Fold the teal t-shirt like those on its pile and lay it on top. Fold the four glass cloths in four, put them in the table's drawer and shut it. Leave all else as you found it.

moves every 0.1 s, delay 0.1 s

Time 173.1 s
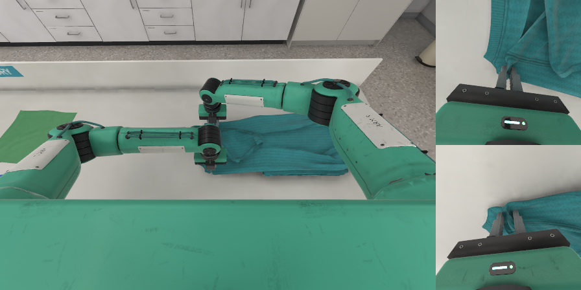C560 R489673371500600500600500500023e569589331 L489672321500600500600500500008e397609313 E500560

hold
R501504499500500500495
hold
hold
hold
R501503498500500499494
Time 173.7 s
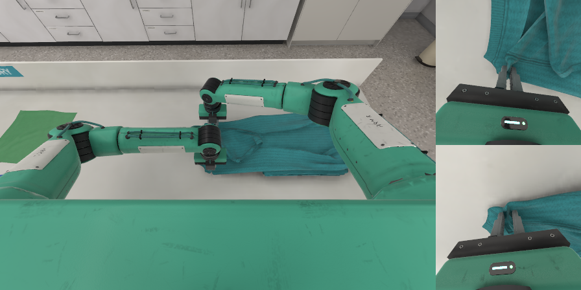C560 R489673371500600500600500500019e568589331 L489672321500600500600500500008e397609313 E500560

hold
R501504499
hold
R502503498500500500495
hold
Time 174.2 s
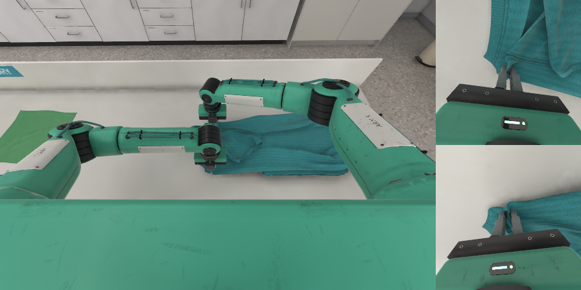C560 R489673371500600500600500500011e568589331 L489672321500600500600500500008e397609313 E500560

R501504499
hold
R501503499500500500497
R501504499500500500497
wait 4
R502503499
hold
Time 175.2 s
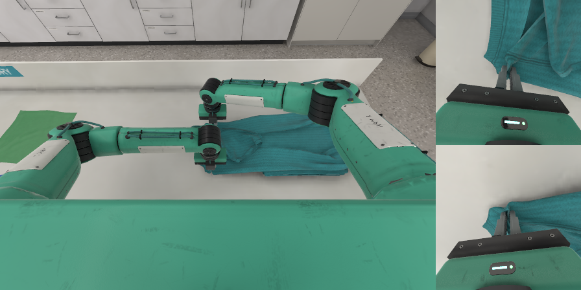C560 R489673371500600500600500500008e569589331 L489672321500600500600500500008e397609313 E500560

hold
R501504498
hold
hold
R501503499
hold
R501504499
hold
hold
hold
R501503498
hold
R501504499
hold
hold
hold
R501503499
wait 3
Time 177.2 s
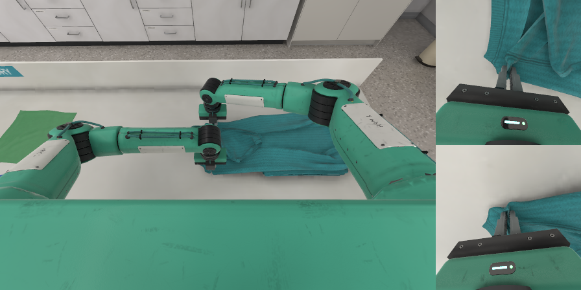C560 R489673371500600500600500500008e569589331 L489672321500600500600500500008e397609313 E500560

R501504499
hold
hold
R501503499
hold
hold
R501504498
hold
R501503499
hold
hold
R501504499
hold
hold
R501503499
hold
hold
R501504498
hold
R501503499
hold
hold
hold
R501504499
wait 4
R499499499 L498498499
R497495499 L496494499
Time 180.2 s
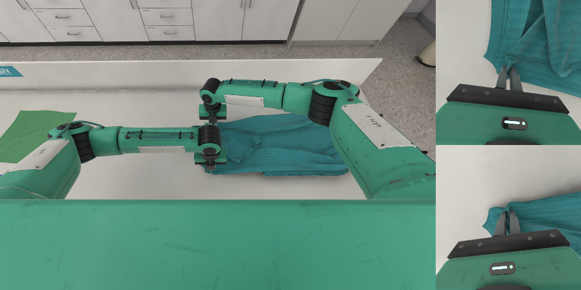C560 R489672371500600500600500500008e569589331 L489672321500600500600500500008e397609313 E500560

R494490499 L493490499
R491485499499500500500 L491487498
R489485499 L490486497
R489487500500500500495 L488488498
R487489501 L486490499
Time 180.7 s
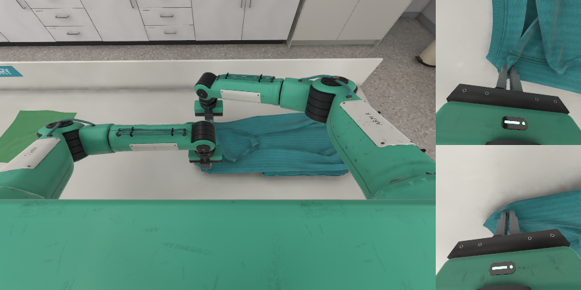C561 R485667371500600499600500500006e566587331 L485666320500600500600500500008e393607312 E500560

R485490500 L485490499
R484492500 L484492498
R483494500 L484494498
R483496499 L484496498
R484498499e480498501 L484498499
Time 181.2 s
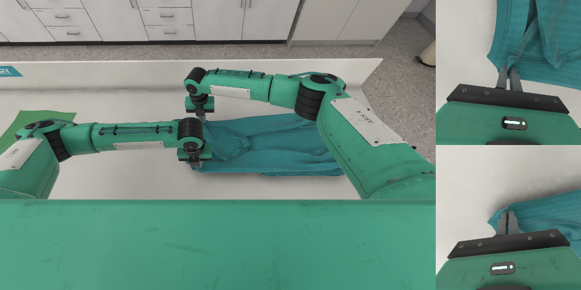C561 R476662372500600499600500500004e559585332 L476662320500600500600500500008e385603309 E500560

R484499499 L484499499
R484498499 L483499499
R487498499 L487499499e488492496
R492499499 L492499499
R497500499 L496499499
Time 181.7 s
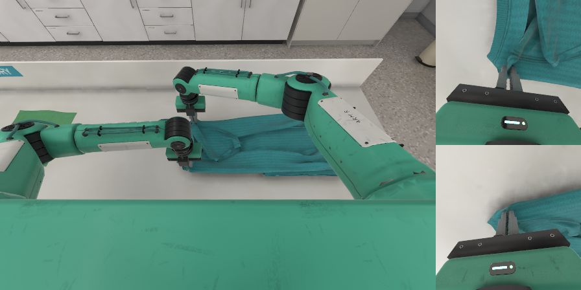C561 R468662372500600499600500500004e550585332 L468662320500600500600500500008e377600306 E500560

R500499499
hold
hold
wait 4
R500503500 L500503499
R499506501 L499506499501500500500
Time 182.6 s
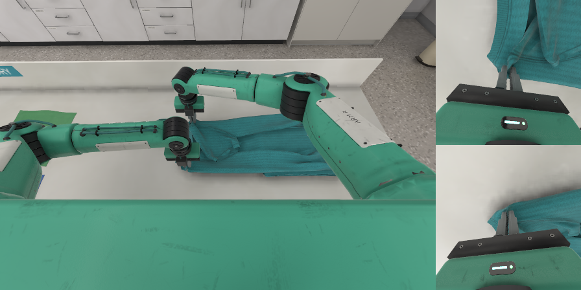C561 R467662372500600499600500500004e549585332 L467662320500600499600500500008e375599305 E500560

R498509502 L498510499
R497511503501500500500 L498512499
R497512502 L498513500
R498512502 L497513500
R498509502501501501500 L498510499
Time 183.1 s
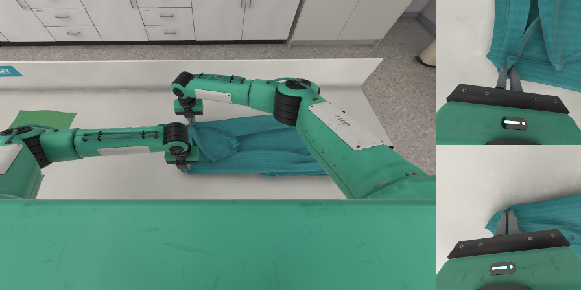C561 R465669373501600500600499501004e545588330 L465668320500600500600500500008e375601303 E500560

R498506501 L499506498
L500503499
hold
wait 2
R501500499500500500510
R501500499500500500508
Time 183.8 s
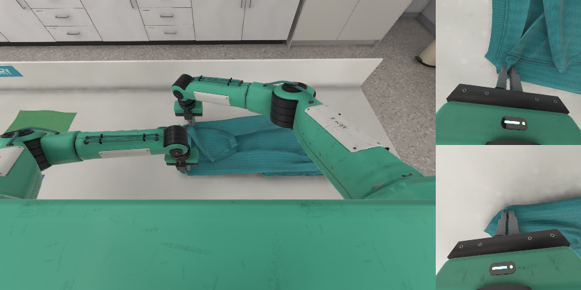C561 R464671374500600500600500500004e543590329 L465671320500600500600500500008e375603302 E500560

R501499499
hold
hold
hold
hold
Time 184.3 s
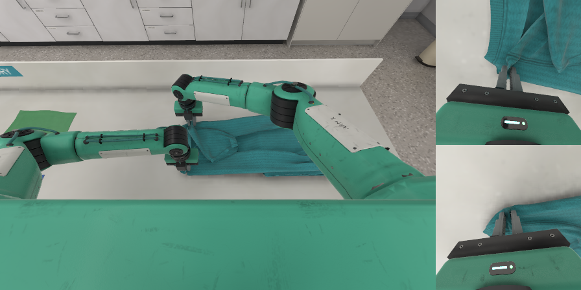C561 R465671374500600500600500500014e543590329 L465671320500600500600500500008e375603302 E500560

hold
R501499499500500500508
R501500499
hold
hold
hold
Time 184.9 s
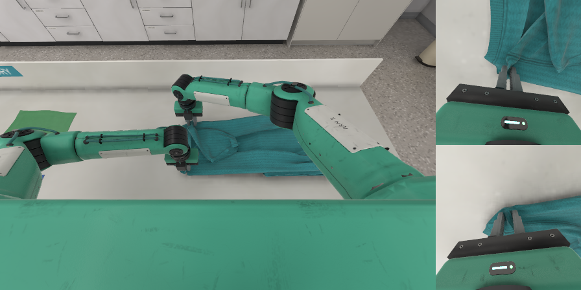C561 R465671374500600500600500500020e543590329 L465671320500600500600500500008e375603302 E500560

R501500499
hold
hold
hold
hold
hold
hold
hold
R501500499
hold
hold
hold
hold
hold
hold
hold
hold
R501500499
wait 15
R501500499
hold
hold
hold
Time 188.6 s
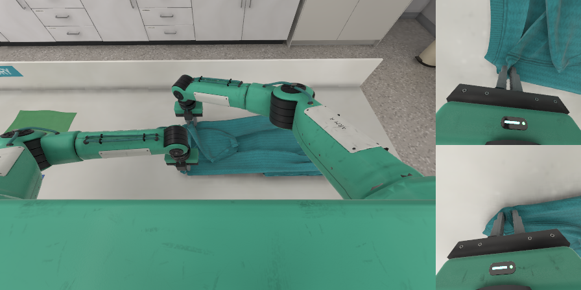C561 R465672374500600500600500500020e543590329 L465671320500600500600500500008e375603302 E500560

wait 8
R501499499500500500507
hold
hold
R501498499
R501498499500500500508
R501499499
